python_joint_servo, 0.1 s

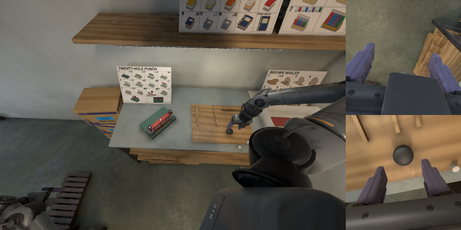R joints 61 127 -113 120 -41 -6 -41, 58 -578 110, 1 0 -100, -88 -47 0, 59. L joints 34 6 -4 74 22 -110 14, 604 303 151, 0 0 -100, 58 -82 0, 94. Torso joints 571. Base. Camera 200 -57 810, 30 -44 -85, -82 -57 0
right.servo_j([1.067, 2.222, -1.970, 2.102, -0.717, -0.100, -0.721])
right.gripper.move(0.059)
left.servo_j([0.602, 0.110, -0.065, 1.294, 0.378, -1.915, 0.247])
left.gripper.move(0.094)
torso.move(0.571)
base.move(0.000, 0.000, 0.000)

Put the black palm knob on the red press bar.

right.servo_j([1.070, 2.209, -1.982, 2.093, -0.707, -0.104, -0.719])
